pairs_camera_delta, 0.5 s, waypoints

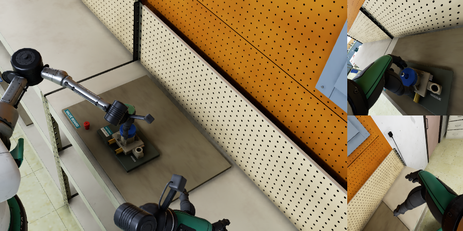R 67 208 937, 24 -19 95, 79 61 -8, 96, tips 15 -12 123, 21 106 124, 4 106 125, -13 107 122, -28 104 102. L -163 44 1499, -8 65 75, -13 74 -66, 62, tips 15 -8 124, 23 -85 125, 6 -85 125, -10 -40 66, -22 -39 60. Base. Camera 1261, 8 -67 -74

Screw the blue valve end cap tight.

R: position x=-1 y=-1 z=+0 | L: position x=-1 y=+0 z=+0 rotation rx=+0.0 ry=-0.1 rz=+0.2 grip=-3 thumb thumb_x=+0 thumb_y=-3 thumb_z=+0 index index_x=+0 index_y=+3 index_z=+0 middle middle_x=+0 middle_y=+3 middle_z=+0 ring ring_x=+0 ring_y=+0 ring_z=+0 little little_x=+0 little_y=+0 little_z=+0 | base forward=+0 left=+0 turn_left=+0.0
